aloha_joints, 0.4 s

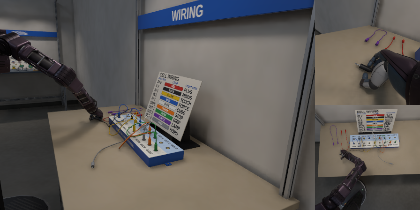R joints 21 63 -64 77 35 -3 79, 455 -345 -2, 18 48 -86, 93 -36 -1, 12, tips 14 22 90, 14 56 91, 6 37 62, -8 34 55, -18 32 50. Torso joints 782. Base. Camera -716 -1292 481, 89 38 -25, 40 -92 3
[0.372, 1.103, -1.110, 1.344, 0.618, -0.045, 1.379, 0.15, 0.014, 0.022, 0.090, 0.014, 0.056, 0.091, 0.006, 0.037, 0.062, -0.008, 0.034, 0.055, -0.018, 0.032, 0.050, 0.782, 0.000, 0.000, 0.000]

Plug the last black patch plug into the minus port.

[0.375, 1.096, -1.117, 1.335, 0.619, -0.043, 1.378, 0.10, 0.015, 0.027, 0.091, 0.015, 0.052, 0.092, 0.005, 0.037, 0.063, -0.008, 0.034, 0.055, -0.017, 0.032, 0.050, 0.782, 0.000, 0.000, 0.000]
